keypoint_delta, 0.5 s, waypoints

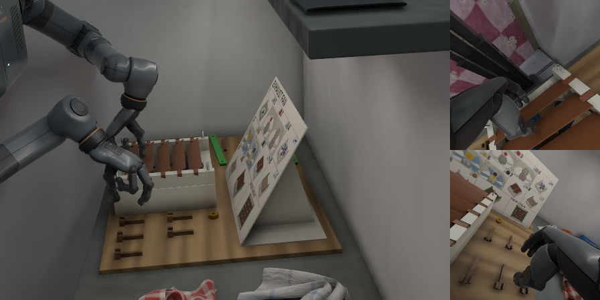R -246 619 1358, 1 100 -1, 98 -1 -20, 45, tips 17 16 123, 26 77 125, 6 77 124, -13 41 66. L -275 620 1610, 27 96 0, 96 -27 7, 40, tips 17 -19 123, 26 -75 124, 6 -76 125, -13 -40 66. Base. Camera 741, -2 36 93, 100 5 0

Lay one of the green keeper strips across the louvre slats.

R500500500495500501504500499t500500500i500501499m500500500r500500500 L523458532505499501497502500t500500500i500500500m500501500r500500501 B500500500
